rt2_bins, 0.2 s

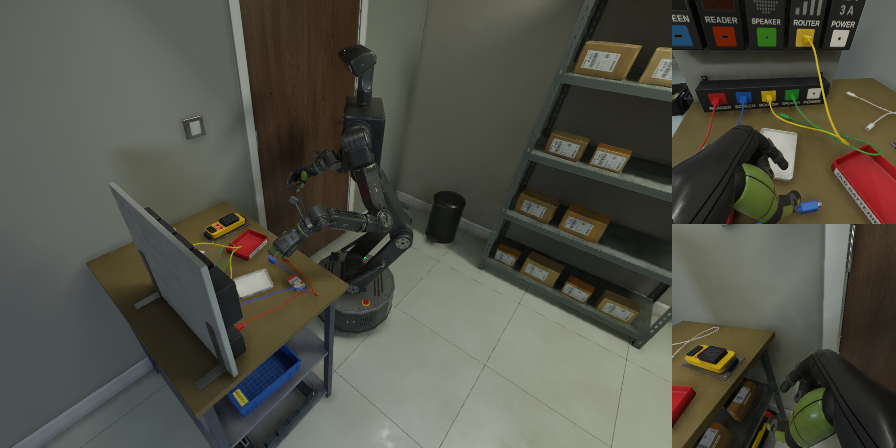R 322 95 121, 38 59 -71, 85 -53 0, 19, tips 15 23 124, 15 71 125, 6 43 74, -10 41 66, -21 39 59. L 321 509 105, 52 -34 -79, -52 -86 3, 16, tips 15 -25 124, 15 -69 125, 7 -43 74, -10 -40 66, -21 -39 59. Base. Camera 58 1402 909, 3 -80 -60, -100 -6 3

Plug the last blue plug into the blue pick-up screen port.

0 128 128 128 128 128 128 206 128 128 128 128 128 128 128 128 128 128 128 128 128 128 128 125 120 104 129 129 114 212 128 128 128 128 128 128 128 128 128 128 128 128 128 128 128 128 128 128
